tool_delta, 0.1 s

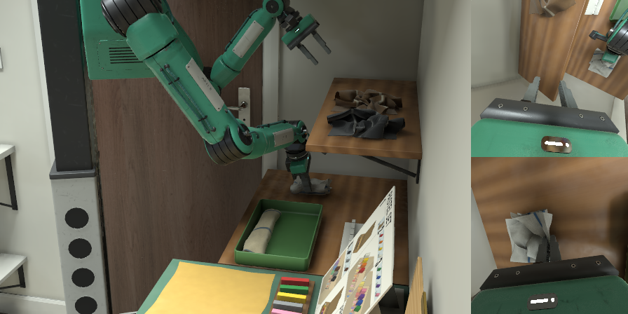R 222 800 1842, 28 94 17, -20 23 -95, 3. L 257 395 1917, 66 74 -16, -72 68 13, 40. Base. Camera 1629, 0 35 94, 100 1 0

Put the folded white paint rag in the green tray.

R500516490505500502501 L500500501 B500500500
